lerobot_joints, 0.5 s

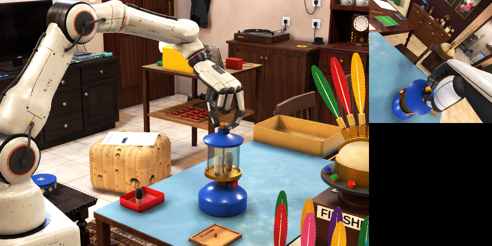R joints -11 29 77 -63 85 66, 726 4 1067, -2 -1 -100, 38 -93 0, 28, tips 22 41 177, 34 90 178, 9 90 177, -15 61 80, -31 59 73. Torso joints 521. Camera -312 -1223 1549, 56 78 -29, 81 -59 0
{"j1.pos": -11.3, "j2.pos": 28.8, "j3.pos": 76.9, "j4.pos": -63.3, "j5.pos": 85.3, "j6.pos": 65.6, "grip.pos": 20, "thumb_x.pos": 22.0, "thumb_y.pos": 41.1, "thumb_z.pos": 176.6, "index_x.pos": 33.9, "index_y.pos": 90.0, "index_z.pos": 178.0, "middle_x.pos": 8.7, "middle_y.pos": 89.8, "middle_z.pos": 177.3, "ring_x.pos": -14.7, "ring_y.pos": 61.0, "ring_z.pos": 79.5, "little_x.pos": -31.2, "little_y.pos": 59.2, "little_z.pos": 72.5, "t1.pos": 521.0}

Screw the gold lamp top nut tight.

{"j1.pos": -3.6, "j2.pos": 16.5, "j3.pos": 94.3, "j4.pos": -36.8, "j5.pos": 44.2, "j6.pos": 30.1, "grip.pos": 22, "thumb_x.pos": 21.0, "thumb_y.pos": 40.6, "thumb_z.pos": 176.6, "index_x.pos": 33.9, "index_y.pos": 92.2, "index_z.pos": 178.0, "middle_x.pos": 8.7, "middle_y.pos": 91.4, "middle_z.pos": 177.3, "ring_x.pos": -14.6, "ring_y.pos": 57.2, "ring_z.pos": 91.1, "little_x.pos": -30.6, "little_y.pos": 56.0, "little_z.pos": 82.0, "t1.pos": 520.9}
